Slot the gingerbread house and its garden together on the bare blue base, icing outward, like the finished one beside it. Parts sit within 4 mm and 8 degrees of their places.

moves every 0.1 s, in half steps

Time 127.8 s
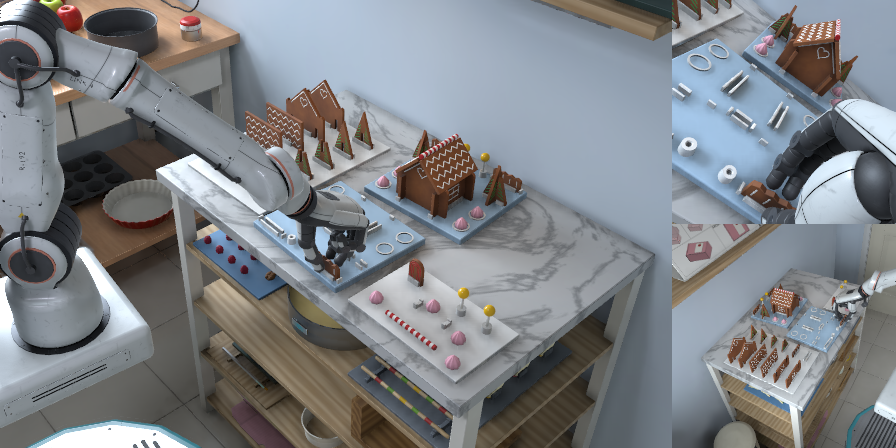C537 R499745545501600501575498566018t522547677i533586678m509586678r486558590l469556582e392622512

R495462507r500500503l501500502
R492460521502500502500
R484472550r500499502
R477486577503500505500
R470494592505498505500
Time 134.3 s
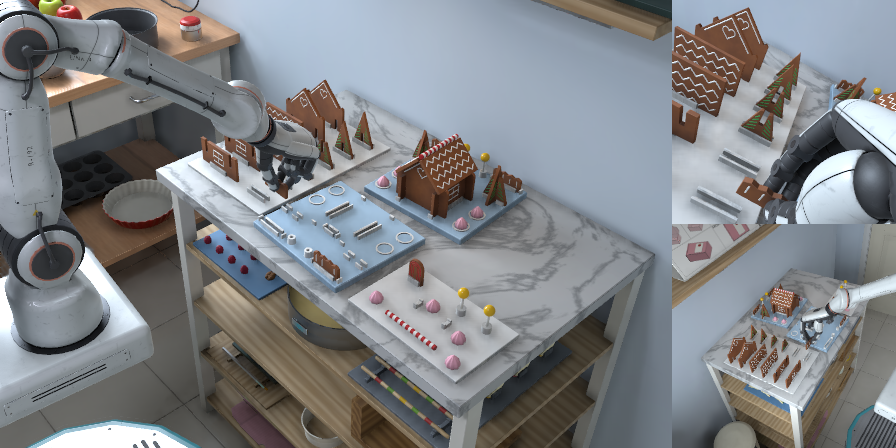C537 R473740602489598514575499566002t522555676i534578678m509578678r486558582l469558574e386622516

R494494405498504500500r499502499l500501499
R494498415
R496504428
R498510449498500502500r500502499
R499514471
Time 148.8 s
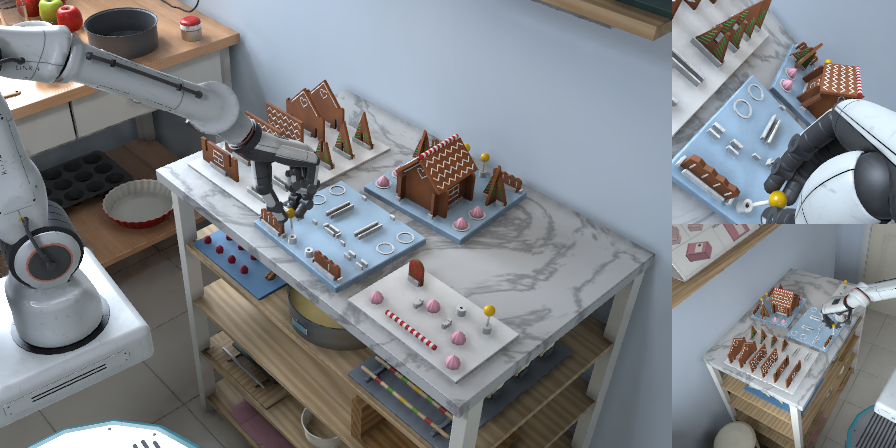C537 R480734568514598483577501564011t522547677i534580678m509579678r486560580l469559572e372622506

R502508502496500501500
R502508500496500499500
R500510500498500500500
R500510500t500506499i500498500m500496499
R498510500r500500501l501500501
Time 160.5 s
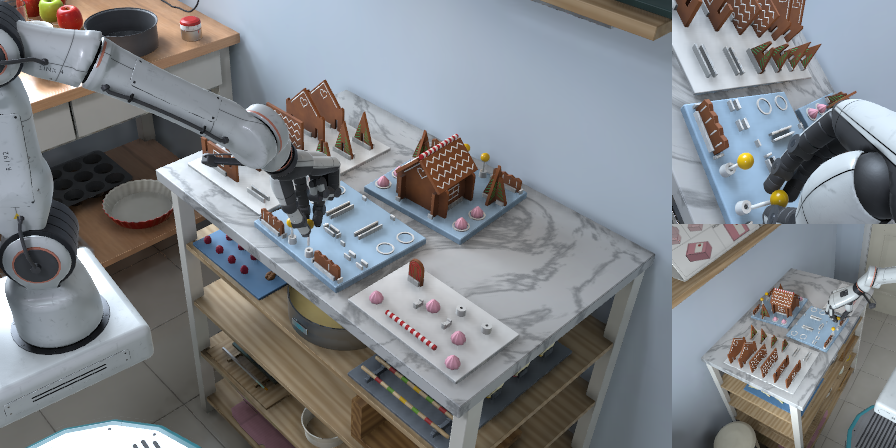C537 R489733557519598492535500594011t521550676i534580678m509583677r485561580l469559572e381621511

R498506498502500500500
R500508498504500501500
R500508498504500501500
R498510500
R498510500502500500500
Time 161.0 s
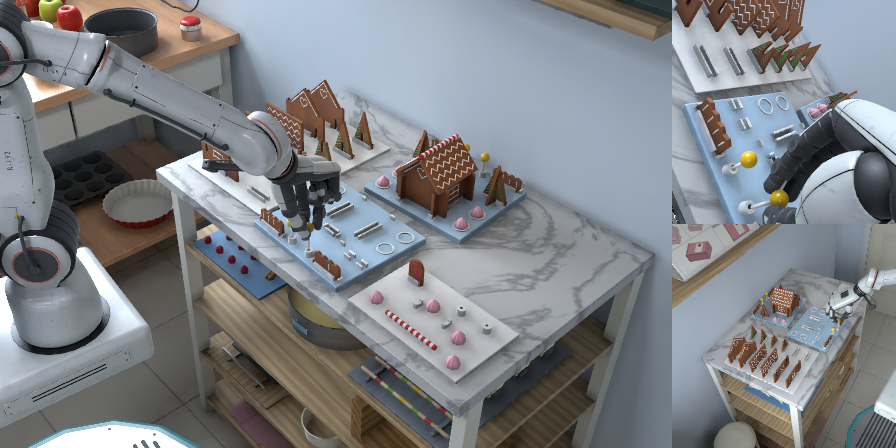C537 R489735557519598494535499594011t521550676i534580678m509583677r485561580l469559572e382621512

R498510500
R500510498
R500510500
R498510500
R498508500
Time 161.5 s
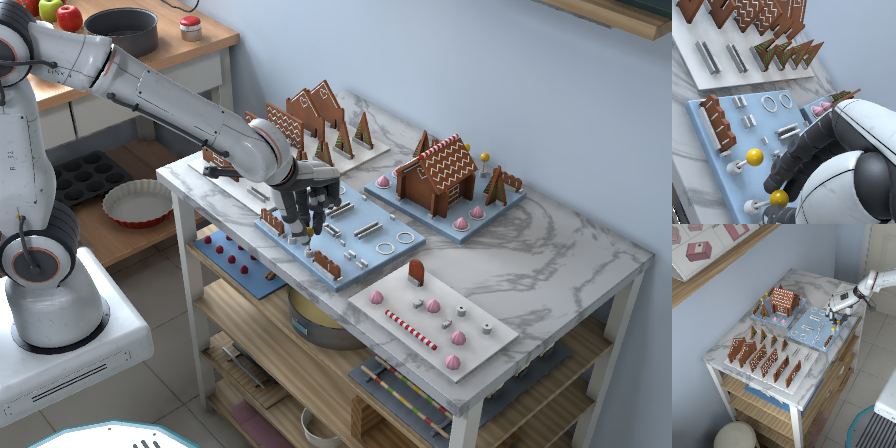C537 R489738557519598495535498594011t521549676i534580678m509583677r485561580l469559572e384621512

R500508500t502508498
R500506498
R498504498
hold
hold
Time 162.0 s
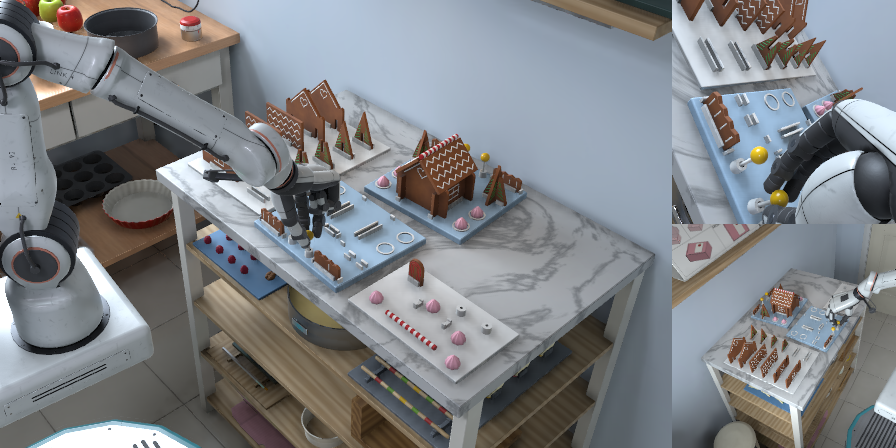C537 R489740557519598495535498594011t521549676i534580678m509583677r485561580l469559572e385621512

hold
Rt501504499i500498499m500498499
Rt500499500i500500501m500499500
Ri500501500m500501500
Rt500498500i500502500m500502500
Rt500498500i500503499m500503500
Rt500497500i500503500m500503500
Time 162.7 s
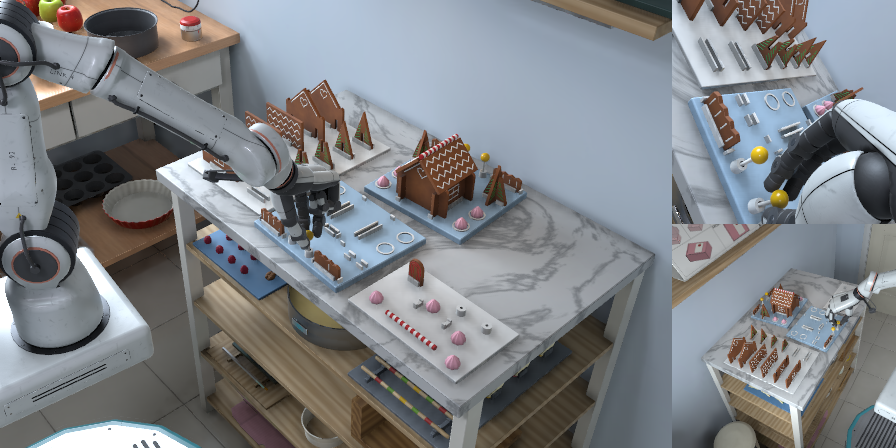C537 R489740557519598495535498594016t521547676i534582678m509585677r485561580l469559572e385621512

R500498500t500495500i500509500m500506500r500497504l501498503
Rr501496505l501496505
Rr500499507l501497507
Rr500499505l500499504
R500490500l501500503
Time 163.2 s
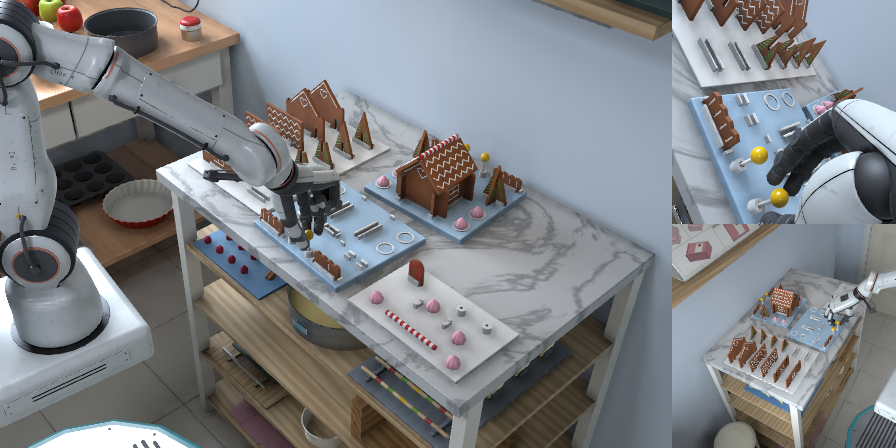C537 R489740557519598495535498594028t521542676i534591678m509591677r486558587l469556579e385621512

R500474500i499500500r500500503l501500502
R509462496500502500500r500500503l501500502
R529462489502508502500r500500503l500500502
R557472478503516507500r500500503l500500503
R585486472504522509500r500500503
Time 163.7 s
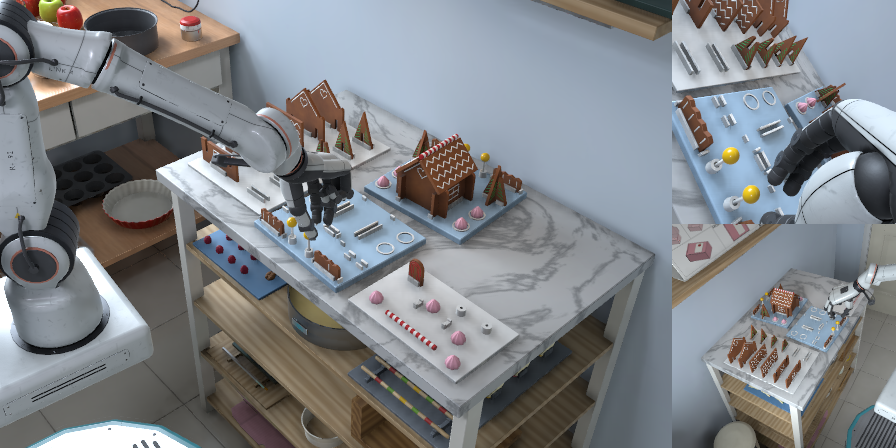C537 R496732555516599495541498591028t521542676i533591678m509591677r486558591l469556582e386621512

R604496467506526509500l501500502
R609498464506528509500
R607498462505528507500
R607498464505528507500
R603500465505528505500
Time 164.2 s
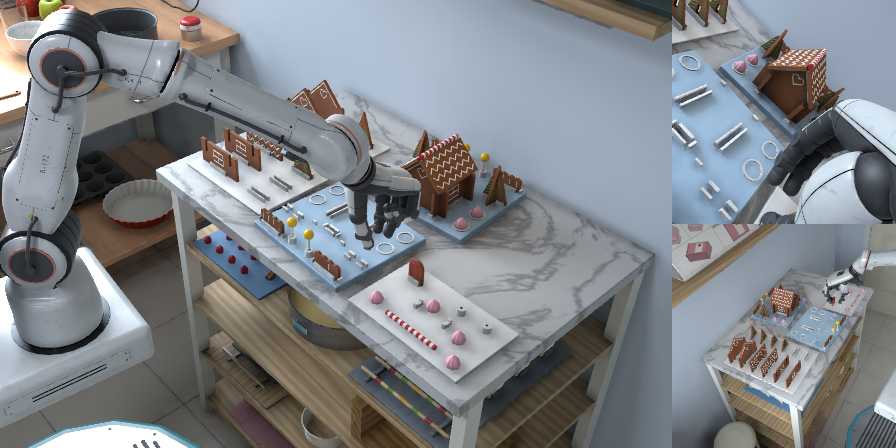C537 R525731546504600498563499578028t521542676i533591678m509591677r486558593l470556584e410627513

R594504467505526505500
R572508475504520503500
R543514486502512500500
R520512494500506498500
hold
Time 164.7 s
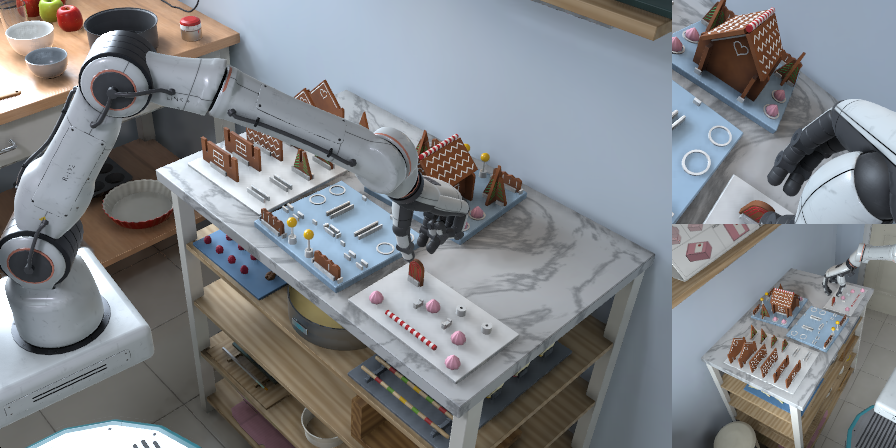C537 R542735541499600501574500567028t521542676i533591678m509591677r486558593l470556584e424633512

hold
hold
hold
hold
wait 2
R496496499
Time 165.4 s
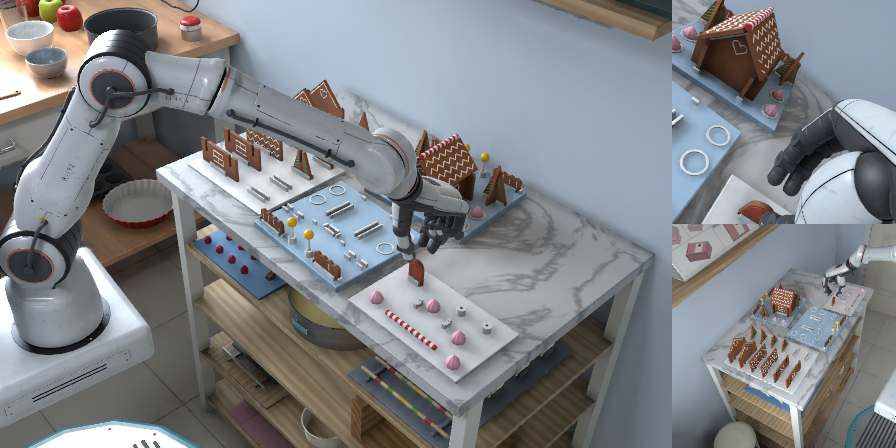C537 R542734541500600500574499567028t521542676i533591678m509591677r486558593l470556584e424633512

hold
hold
hold
R498512500500502500500t500504501i500495500m500496501
R498528500
R498536502t500501500i500499500m499500500
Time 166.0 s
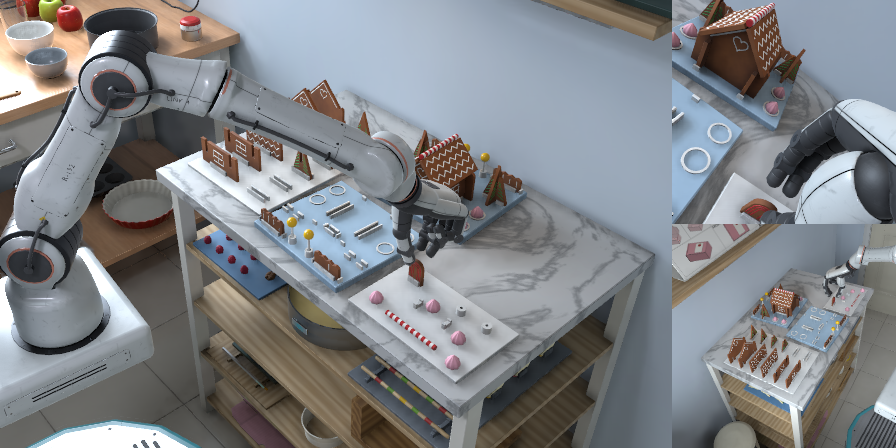C537 R541737541500600500575500567022t521545677i533588678m509588678r486558593l470556584e425633512

R498536500t501506498i500497499m499497499r500500499l500500499
R498532500t500501500i500499500m500499500r500499501l500500501
R498526500t500501500i500499500
R496514499r500500501
hold
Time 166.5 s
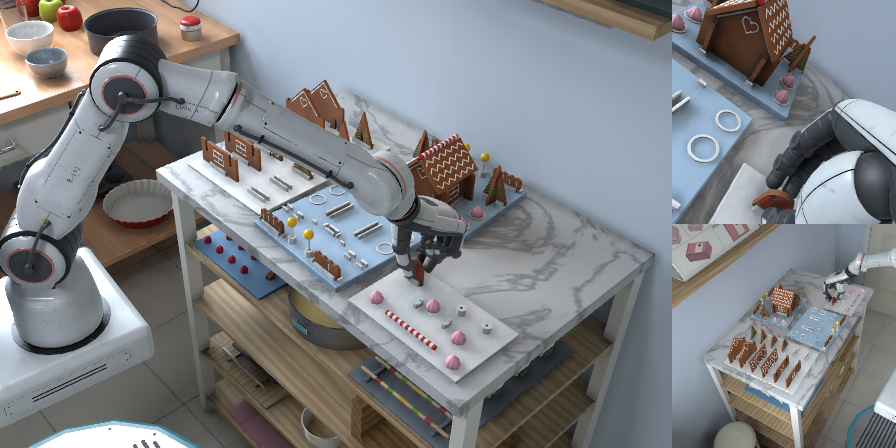C537 R541745541500600500575500567019t521547677i533586678m509587678r486557594l470555585e427635512

hold
hold
Rt500503500i500497500m500497500
Rt500505500i500495500m500494500
Ri500495500
Rt500504500i500494500m500494500
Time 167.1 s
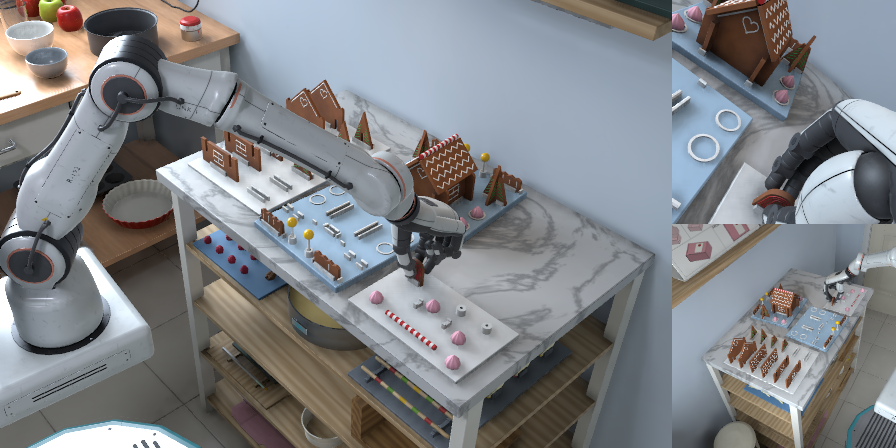C537 R541745541500600500575500566010t522551677i533582678m509582678r486557594l470556585e427635512

Rt500504500i500494500m500494500
Rt500504500i500494500m500494500
Rt499500500i500498500m500497500
Rt500505498i500498499m500498498r500500499l501500499
Rt501511496i499496498m499497497r500500496l501500496
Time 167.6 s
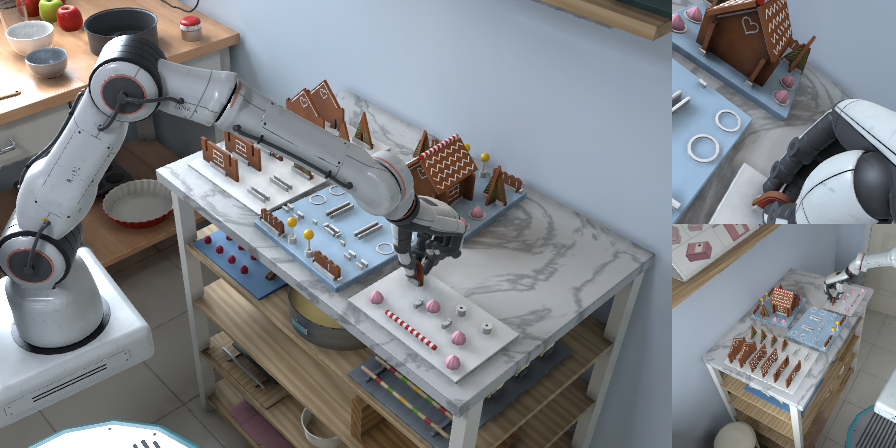C537 R541745541500600500575500566004t521552677i534577679m509577679r486557594l470556585e427635512

Rt501514495i499495497m499495496
R498496500t501512496r500500496l501501496
R498486500i498493498m500494498r500500496l501501496
R496474501r500500496
R486466511r500501496l500501497
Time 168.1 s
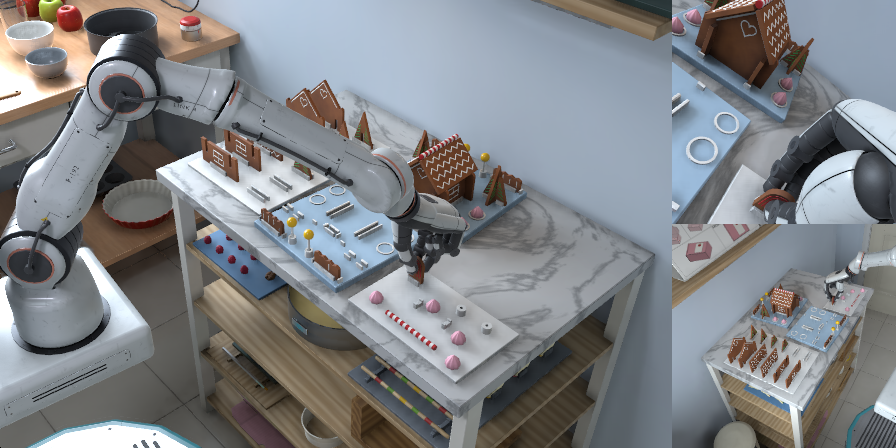C537 R541743541500600500575499566002t522554676i533578678m509578678r486557587l470557578e426634512

R470466527r500501496l500501497
R446474549
R426482565500502500500m499494497r499501496l500501497
R417488572
R417490572500502500500r499501497l500501497
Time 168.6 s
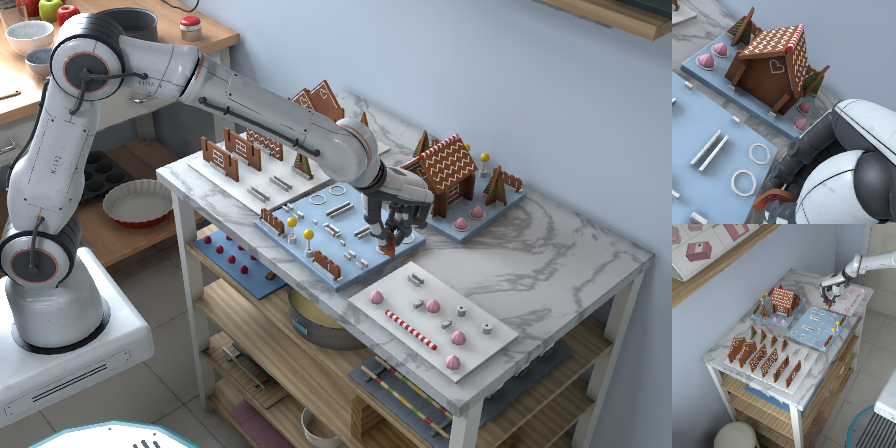C537 R526737554501600501576499566002t521554676i533577678m509577678r486558582l469558574e412627515

R417492574
R419492572500502502500r500502498
R426494565
R434498558
R454508540
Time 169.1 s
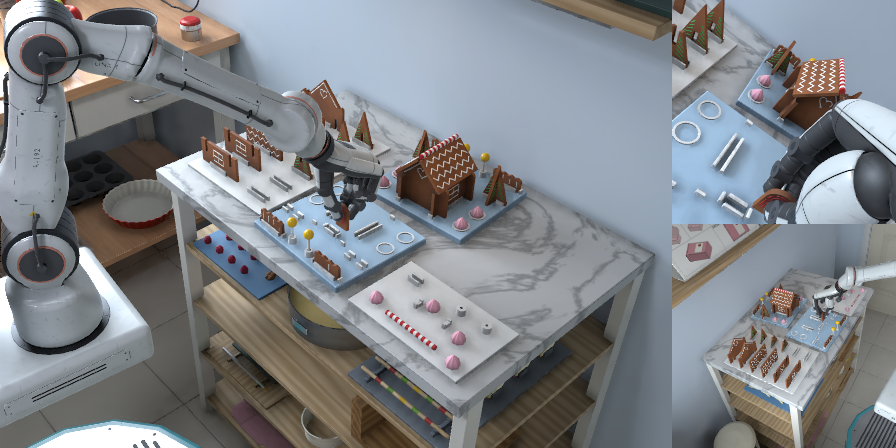C537 R505736573501600500577499564002t521554676i533577678m509577678r486560580l469559572e396623517

R473514523
R488510510
hold
hold
hold
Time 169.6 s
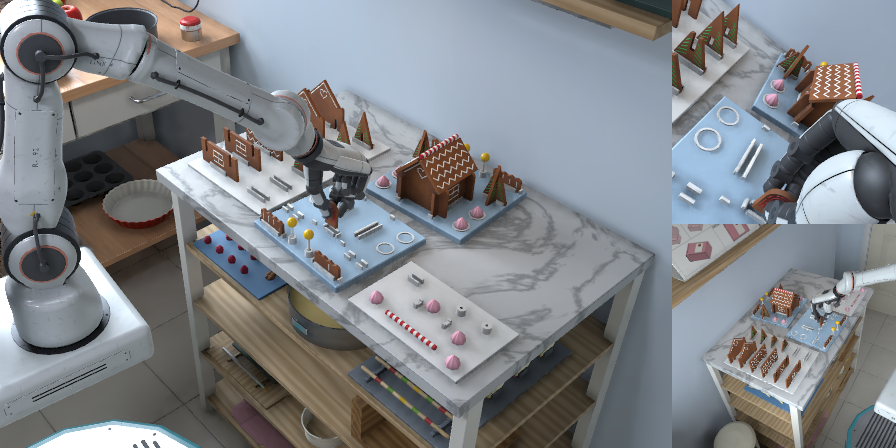C537 R501738576500600500577500564002t521554676i533577678m509577678r486560580l469559572e395623517

hold
hold
R500500498
hold
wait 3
R498502498504502499500
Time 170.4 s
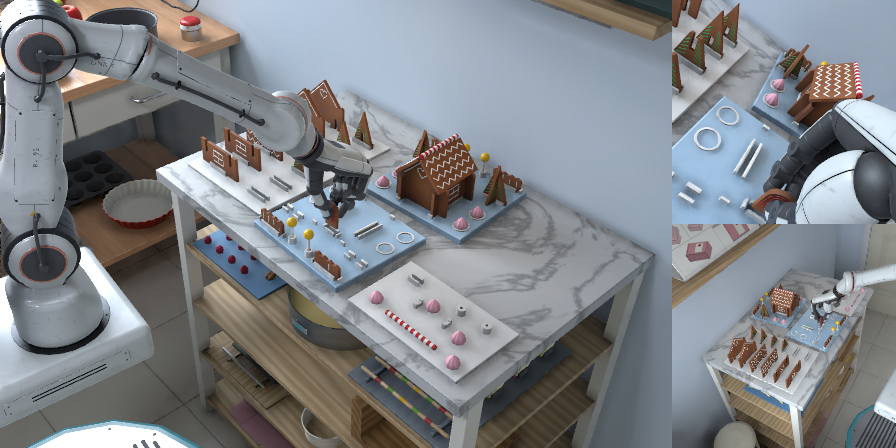C537 R501738576500600500577500564002t521554676i533577678m509577678r486560580l469559572e396623517

R498506498507502497500
R498508498507500495500
R498508498507500497500
R498508498504502499500
R498508498502500498500
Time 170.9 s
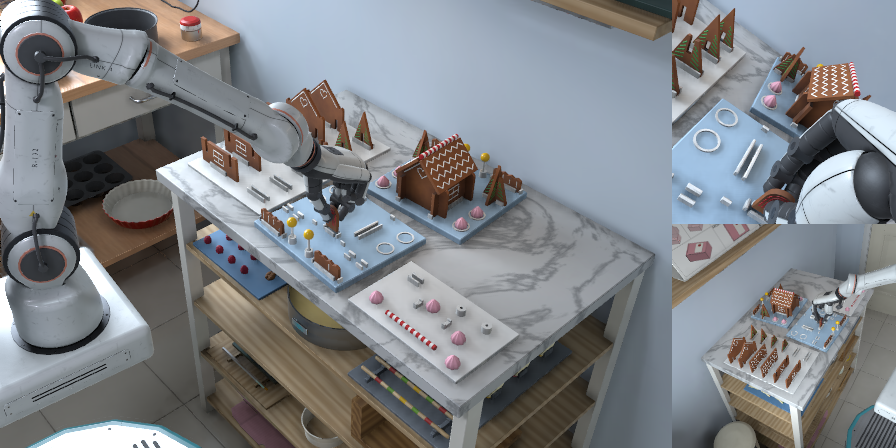C537 R501740576502600506577495563002t521554676i533577678m509577678r486560580l469559572e396623517

R498508500
R500508500
R500508500
R498508500
R498508498
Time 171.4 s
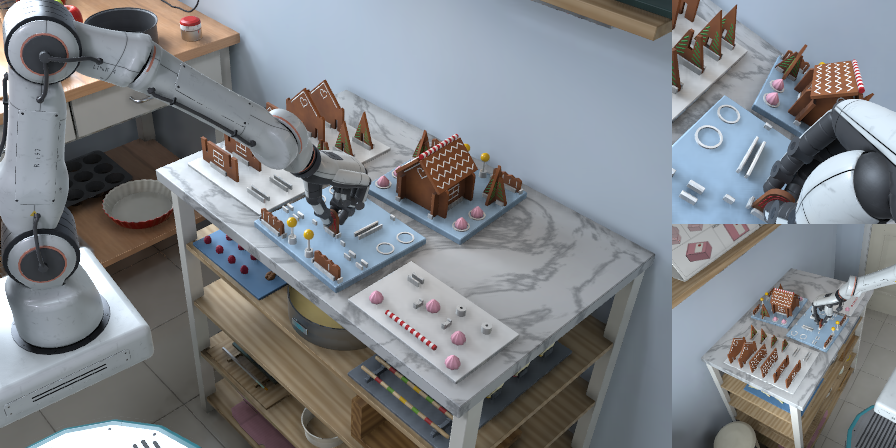C537 R501743576503600506577494564002t521554676i533577678m509577678r486560580l469559572e397623517

R498506498
hold
R498502500
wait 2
Rt500506499i499496499m500497499
Rt501500500i500500501m500499500
Rt500499500i500501500m500501500
Rt500499500i500502500m500502500
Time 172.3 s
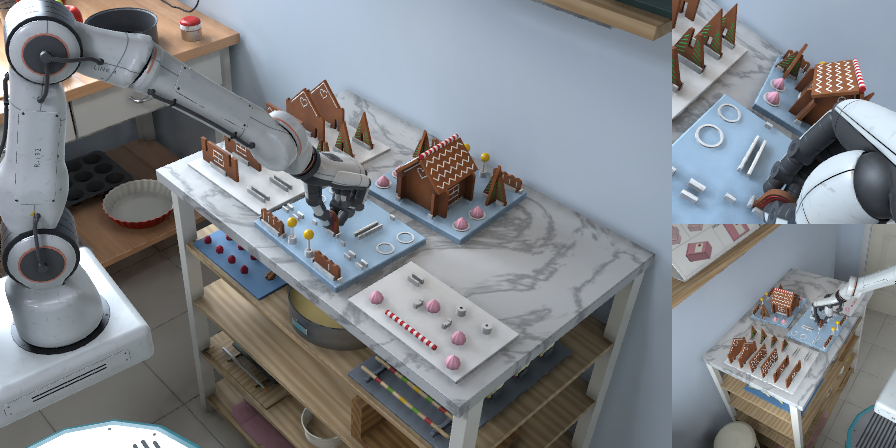C537 R501743576503600506577494564004t521552676i533578679m509578678r486560580l469559572e397623518

Rt500498499i500503499m500503499
Rt500498500i500503500m500503500
Rt500493500i500508500m500507500r500500504l500500503
Rt500495501r500498505l500498505
Rt500497500i500505499r500497511l501497509
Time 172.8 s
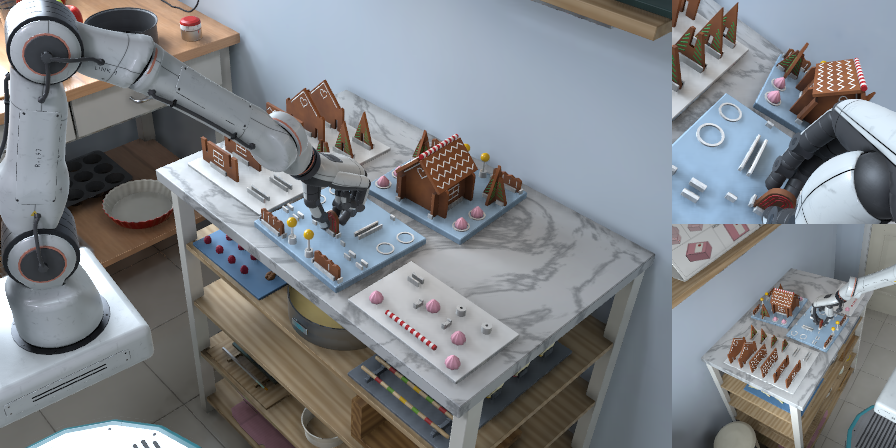C537 R501744576503600506577494564015t521548676i533584679m509584678r486560582l469559574e398623518

Rr500498508
R500492498r500499506l500500504
R500480498r500500503l500500502
R498464498r500500503l500500502
R498452498
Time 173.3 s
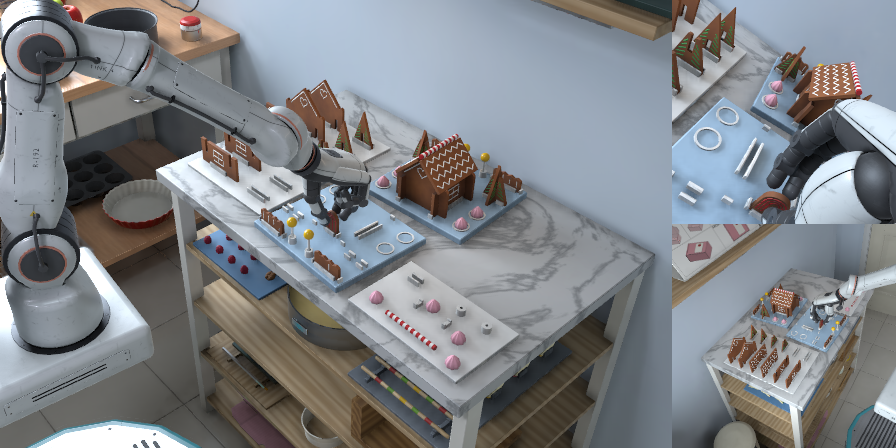C537 R501740576503600506577494564019t521547676i533587678m509586678r486557592l469556583e395623517

R500444498l501500502
R500442500
R498446500
R498460498
R500478498l500499500
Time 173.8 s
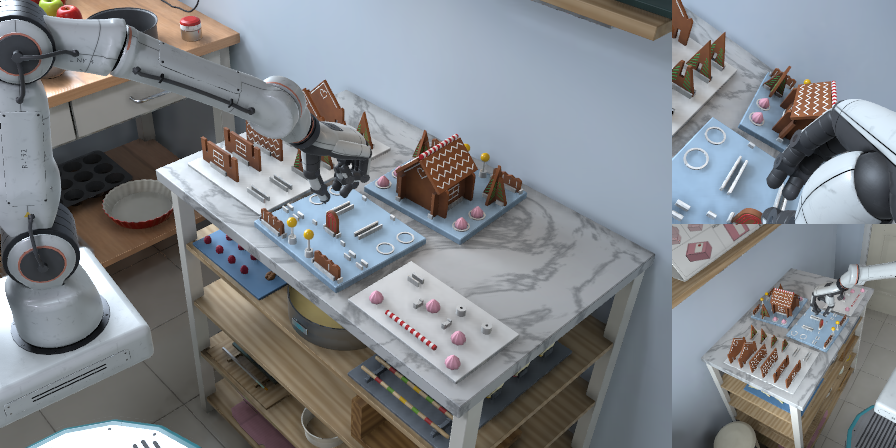C537 R501726576503600506577494564019t521547676i533587678m509586678r486557594l470556584e389622514

hold
hold
R498498500
hold
B502504503
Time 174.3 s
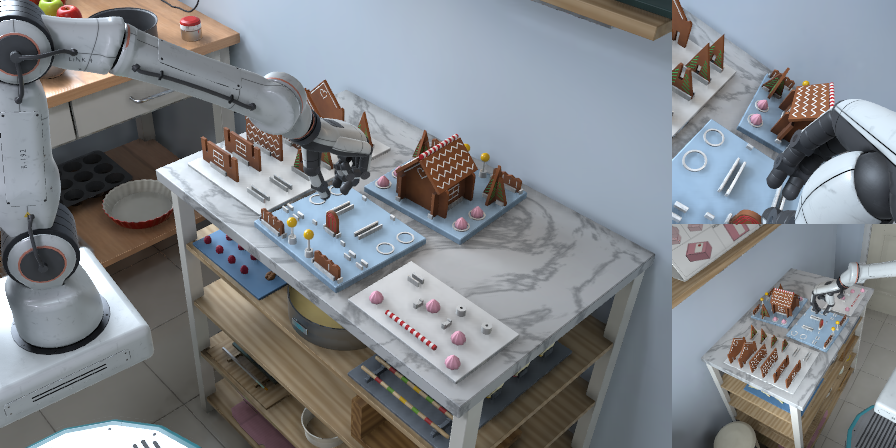C537 R501725576503600506577494564019t521547676i533587678m509586678r486557594l469555584e388622514

B509514512
B518527523
B523535529
B522534528
B516525521
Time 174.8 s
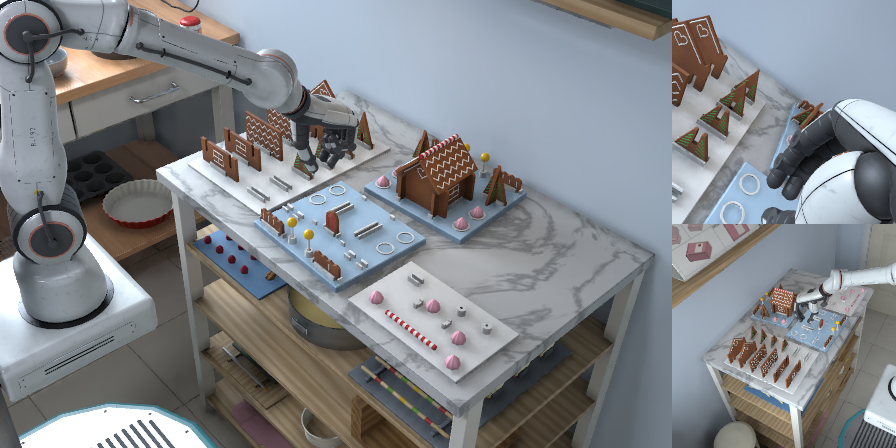C537 R494725603502600506571494570019t521547676i533587678m509586678r486557594l470555584e386622532

B506511510
hold
hold
hold
hold
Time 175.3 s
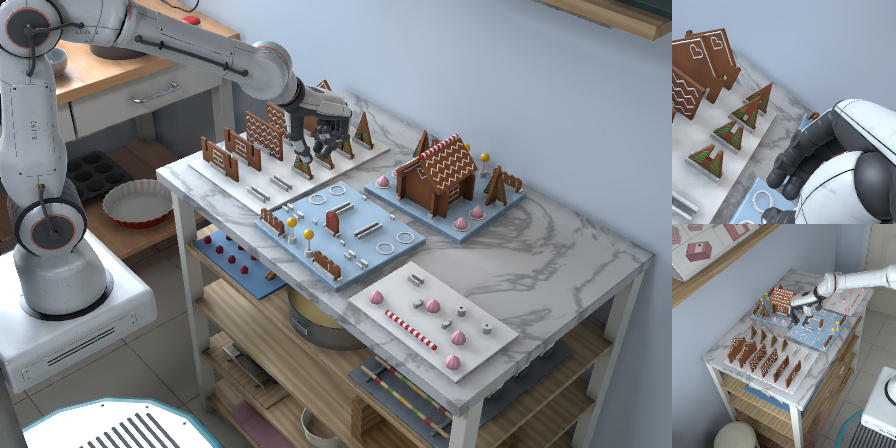C537 R492725608502600506570494571019t521547676i533587678m509586678r486557594l470555584e385622536

hold
hold
hold
Rt500498501i501503501
Rt500485503i500518504m499490492
Rt500464504i496539504m498474465
